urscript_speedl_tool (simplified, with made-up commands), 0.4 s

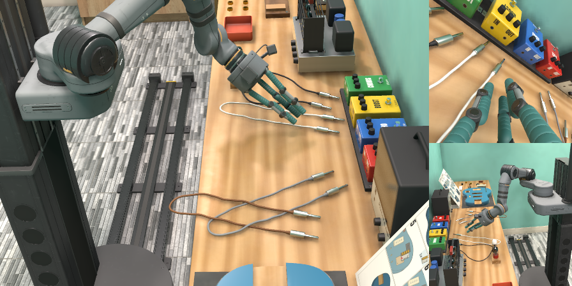R 161 830 1242, 72 60 -34, 57 -80 -21, 24. Base. Camera 884, -4 59 81, 100 6 0

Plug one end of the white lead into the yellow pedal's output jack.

speedl(in_tool([0.012, -0.013, 0.006, 0.02, 0.01, 0.09]), a=5)
rq_move(206)
set_base([0.000, 0.000, 0.000])
